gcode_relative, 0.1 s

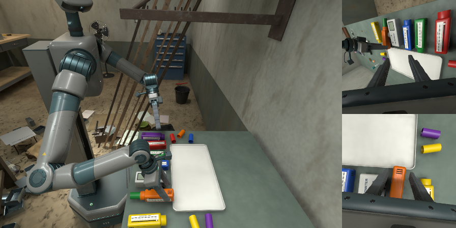R 395 -598 72, 39 -8 -92, -27 -96 -3, 62. L 410 -318 210, 4 -69 -72, 16 72 -67, 56. Camera 279 -1028 759, 22 81 -54, 97 -24 4

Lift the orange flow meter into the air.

T1 G91 G1 X2.2 Y0.0 Z-5.9
